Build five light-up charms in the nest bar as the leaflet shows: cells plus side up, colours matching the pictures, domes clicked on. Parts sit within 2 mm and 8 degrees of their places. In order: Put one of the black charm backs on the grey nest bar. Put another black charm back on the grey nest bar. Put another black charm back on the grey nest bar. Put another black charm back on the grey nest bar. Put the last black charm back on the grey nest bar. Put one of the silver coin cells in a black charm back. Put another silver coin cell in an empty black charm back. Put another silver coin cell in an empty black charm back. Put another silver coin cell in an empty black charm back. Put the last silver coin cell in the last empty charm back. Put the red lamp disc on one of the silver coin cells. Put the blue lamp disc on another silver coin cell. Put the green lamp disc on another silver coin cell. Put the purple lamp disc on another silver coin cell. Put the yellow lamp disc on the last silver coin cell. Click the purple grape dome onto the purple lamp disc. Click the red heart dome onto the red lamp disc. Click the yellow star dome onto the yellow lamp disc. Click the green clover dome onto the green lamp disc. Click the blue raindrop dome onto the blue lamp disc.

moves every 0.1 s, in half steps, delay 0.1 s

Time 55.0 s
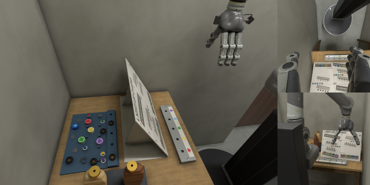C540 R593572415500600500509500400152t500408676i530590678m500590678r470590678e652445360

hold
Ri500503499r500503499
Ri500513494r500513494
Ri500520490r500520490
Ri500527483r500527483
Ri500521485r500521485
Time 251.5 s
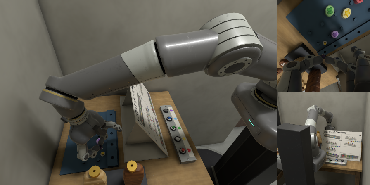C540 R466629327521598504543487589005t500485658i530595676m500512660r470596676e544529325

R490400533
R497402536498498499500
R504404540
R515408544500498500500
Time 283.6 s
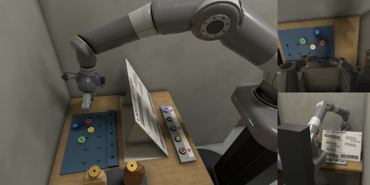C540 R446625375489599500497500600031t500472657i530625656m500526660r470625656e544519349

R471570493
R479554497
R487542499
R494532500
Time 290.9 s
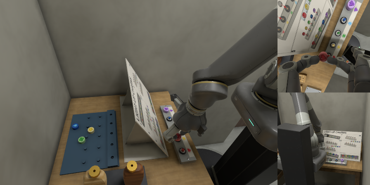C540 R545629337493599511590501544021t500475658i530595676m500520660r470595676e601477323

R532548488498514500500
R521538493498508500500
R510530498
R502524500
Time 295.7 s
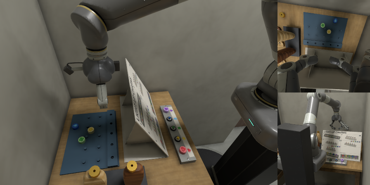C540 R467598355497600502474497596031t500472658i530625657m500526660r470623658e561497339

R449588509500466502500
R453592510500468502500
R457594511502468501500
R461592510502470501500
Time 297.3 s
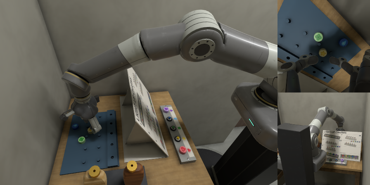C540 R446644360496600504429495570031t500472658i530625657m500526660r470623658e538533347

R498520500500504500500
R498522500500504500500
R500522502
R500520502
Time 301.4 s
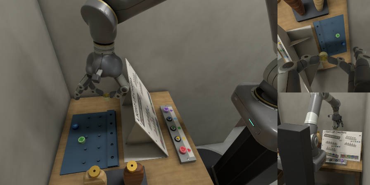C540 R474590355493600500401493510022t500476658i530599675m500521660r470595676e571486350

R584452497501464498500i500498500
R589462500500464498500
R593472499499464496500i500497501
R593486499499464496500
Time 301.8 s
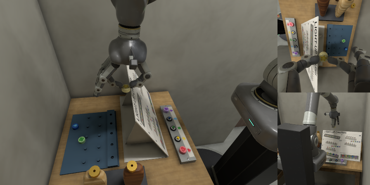C540 R495578354493600499403493478022t500476658i530596675m500521660r470595676e594473354

R595496499500464498500
R595510499501464498500
R593524499501464496500
R586540499499464496500
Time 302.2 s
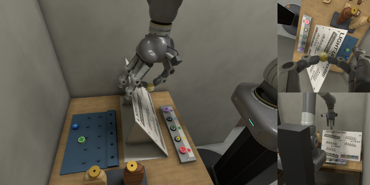C540 R514578354494600497411494455022t500476658i530595676m500521660r470595676e608469355

R582554498500464498500
R575566495500464498500
R566574494500464498500
R558584494500466500500
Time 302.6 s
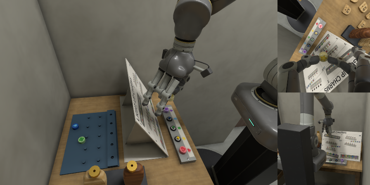C540 R533590353496600496427494431022t500476658i530595676m500521660r470595676e618467356

R552592493500466500500
R544596493500466500500
R533598494500468500500
R525596494500470500500
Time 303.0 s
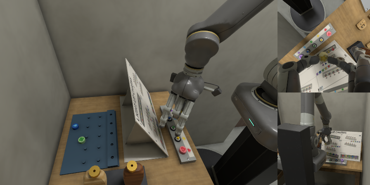C540 R544610351498600495449495414022t500476658i530595676m500521660r470595676e612468355

R521594493500472500500
R515580492500476500500
R509566494500482500500
R503548497
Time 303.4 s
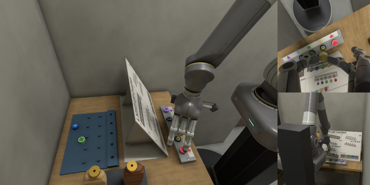C540 R549631349500600495468495405022t500476658i530595676m500521660r470595676e593474355

R502532500499498502500
R500514500
hold
hold
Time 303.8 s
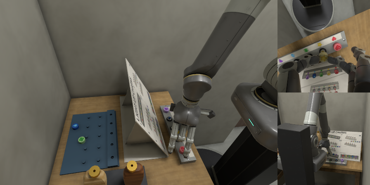C540 R549639349500600495472495404022t500476658i530595676m500521660r470595676e585477356

R500508500501502504500
R502516500501502506500
R502522500502502510500
R504526499505502511500
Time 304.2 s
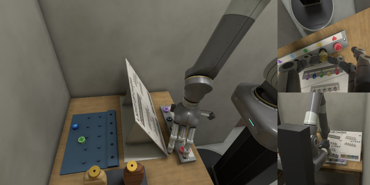C540 R549640349497600495472494404022t500476658i530595676m500521660r470595676e584478355

R502524500504502509500
R500518500
R500514500
R500512500
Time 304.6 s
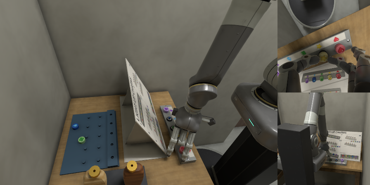C540 R550646349491600498471495405022t500476658i530595676m500521660r470595676e579481353

R502512500
R502512500
R502518500
R500518500
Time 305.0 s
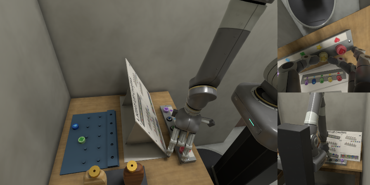C540 R550647349490600498471495404023t500475657i530595676m500521660r470595676e577482353

R502508500500500500500
R502502500t500506498m500490497
R502500500t500502499m500496499
Rt500499500m500501500
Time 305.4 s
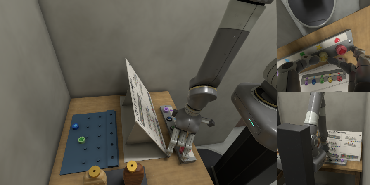C540 R550647349490599498471495404023t500475657i530595676m500521659r470595676e577482353

R500500500t500498500m500502500
Rt500497500m500503500
hold
hold
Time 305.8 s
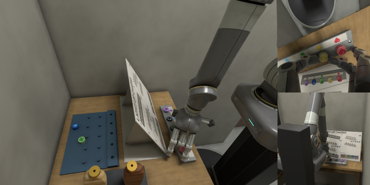C540 R550647349490600498471495404027t500473657i530595676m500523659r470595676e577482353

R498488500
R496476499
R489466499500498500500i500510495m500501500r500510495
R477458498500494500500i500519489m500502500r500517491
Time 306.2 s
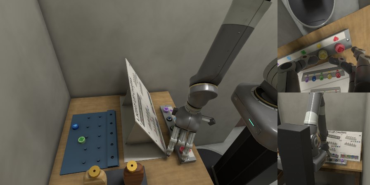C540 R549644349490599498471495404028t500472657i530595676m500524659r470595676e580480353

R464446497500492500500i500520488m500502501r500517490e550476496
R455434495500490500500i500517488r500516489e557476496
R449422492498488500500t500500501i500511492r500513490e556476500
R443418494498488500500i500508494r500510493e549480504
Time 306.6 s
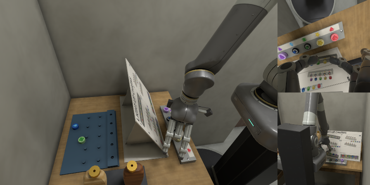C540 R540630348490599497478494403031t500472657i530618662m500526660r470616664e591475352

R439416495500486500500r500506495
R439416495500486500500
R438418493500486500500
R437420495500484500500r500501499
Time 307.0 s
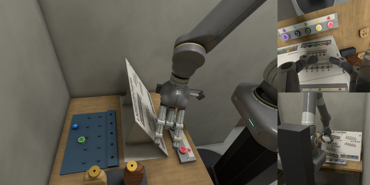C540 R527611346490599495489494401031t500472658i530624657m500526660r470624658e601471353

R433420496498484500500
R431422495498484500500
R428428493500484500500
R422434495500484500500
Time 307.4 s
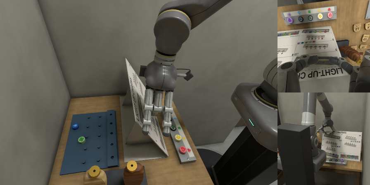C540 R512593345490599493501493400031t500472658i530624657m500526660r470624657e603470354

R418452496498486500500
R417474498498486500500
R415502499498486500500
R415528497498486500500
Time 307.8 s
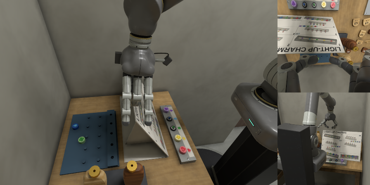C540 R494584345491599491513492401031t500472658i530624657m500526660r470624657e593474354

R418552500499484502500
R420566502499484502500
R424574501499484502500
R428578502499484502500
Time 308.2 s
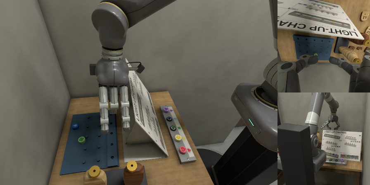C540 R476596345493599489525491404031t500472658i530624657m500526660r470624657e573485356

R431580503499484504500
R433580503499486504500
R432582501499486502500e433578503
R433584503499486502500e436586502
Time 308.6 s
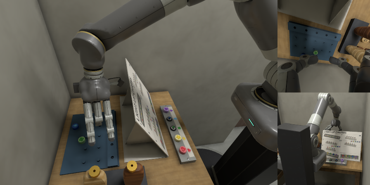C540 R461613345494599487536490407031t500472658i530624657m500526660r470624657e556500358

R435584502499486502500e441592504
R439580503499488502500e448594505
R445572504499490504500e456588505
R453564502499492504500e466582502
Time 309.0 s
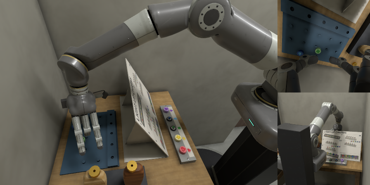C540 R447631346496599486546489412031t500472658i530624657m500526660r470624657e542521358

R466550502499494502500e478568502
R478540503499496502500
R490532502
R496524501
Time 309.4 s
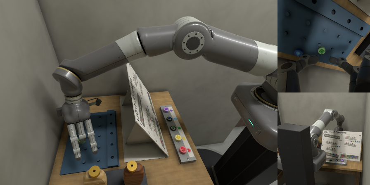C540 R440641346496599485550489414031t500472658i530624657m500526660r470624657e536538359

R500514500500500502500
hold
hold
hold
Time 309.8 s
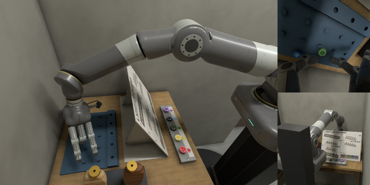C540 R440644346495599485550490414031t500472658i530624657m500526660r470624657e535539359

R500506500
R500514500
R500520500
R498524500
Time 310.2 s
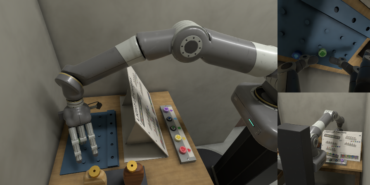C540 R440646346495599485550490414031t500472658i530624657m500526660r470624657e535541359

R500524502
R500522502
R500514500
R500510500
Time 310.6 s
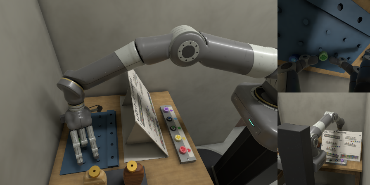C540 R440651346495599485550489414031t500472658i530624657m500526660r470624657e534544359

hold
hold
Rt500504500m500496500
Rt500505500m500495500
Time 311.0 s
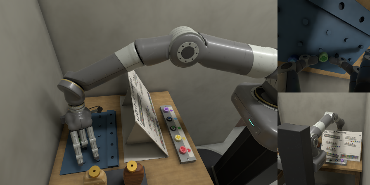C540 R440652346495599485550490414031t500472658i530624657m500526660r470624657e534545359

Rt500505500m500495500
Rm500495500
Rt500498500m500499500
Rt500501498i500499501m500495497r500498502
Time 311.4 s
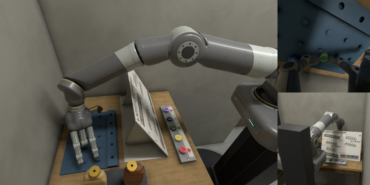C540 R440651346495599485550490414022t500476658i530624657m500521661r470624657e534544359

Rt500504497i500495504m500491495r500494505
Rt500506497i500491507m500489495r500493506
R500498500i500492506r500492506
R500492500t500508497i500492506m500488495r500492506
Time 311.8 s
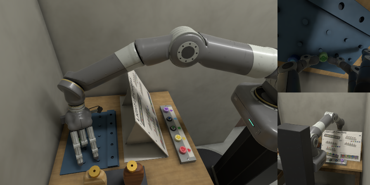C540 R440652346495599485550490414022t500475658i530617663m500521660r470618662e534544359

R500484500i500492505r500492506
R500474500i500492505r500492505
R500468500t500508496i500492505r500492505
R500472500i500492505r500492505
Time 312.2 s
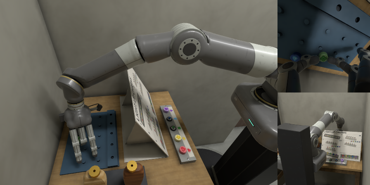C540 R440647346494599485550490414022t500475658i530608669m500521660r470608669e535542359

R500480500i500492505r500492505
R500490500i500492504r500491504
R500496500
Rr500495502
